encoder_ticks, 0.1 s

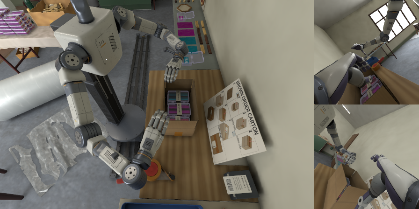R joints 40 41 -5 64 127 -102 -74, 540 -317 1106, 2 77 -64, 2 64 77, 96, tips 15 -36 106, 21 130 107, 4 130 108, -13 131 104, -31 125 83. L joints 43 44 -51 104 124 -51 -67, 467 33 1039, -2 -64 -77, 2 77 -64, 20, tips 15 -29 124, 21 -64 126, 4 -64 126, -13 -65 122, -27 -67 110. Torso joints 761. Base. Camera 679 -578 1719, -25 51 -82, 93 37 -5
2500,2518,1990,2778,3488,883,1208,96,15,-36,106,21,130,107,4,130,108,-13,131,104,-31,125,83,2536,2553,1467,3226,3461,1471,1291,20,15,-29,124,21,-64,126,4,-64,126,-13,-65,122,-27,-67,110,761,0,0,2048

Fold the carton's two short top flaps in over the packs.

2498,2519,1992,2782,3488,885,1208,96,15,-37,106,21,129,107,4,130,108,-12,131,104,-31,126,83,2536,2553,1466,3227,3461,1471,1291,20,15,-29,125,21,-64,126,4,-64,125,-13,-65,122,-27,-67,109,761,7,-22,2124
